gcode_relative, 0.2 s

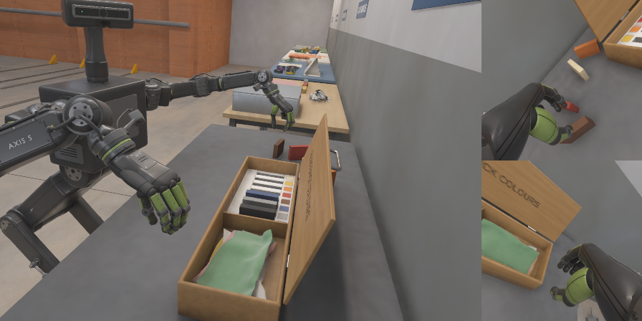R 484 -384 1010, 16 0 -99, 99 0 16, 37, tips 15 21 124, 21 73 126, 4 73 125, -13 73 122, -28 75 110. L 501 522 941, 1 0 -100, -98 18 0, 34, tips 15 -22 125, 24 -71 125, 6 -71 125, -10 -40 66, -22 -39 60. Base. Camera 759 -831 1357, -27 88 -39, 94 33 7

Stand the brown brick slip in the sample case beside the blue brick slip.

T1 G91 G1 X0.0 Y0.0 Z0.0 A0.0 B0.0 C0.0 S36.9
T2 G91 G1 X-2.3 Y18.2 Z-0.8 A0.3 B-0.2 C3.6 S34.2
